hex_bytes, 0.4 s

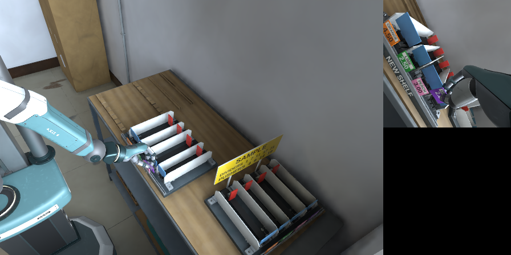R -108 832 600, 45 89 -9, 67 -27 69, 0, tips 14 40 123, 23 52 125, 6 53 124. Base. Camera 948, 5 72 70, 100 -7 0

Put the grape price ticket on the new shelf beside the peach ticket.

800800800800800800FFF8008008008008008008008008009A2800804
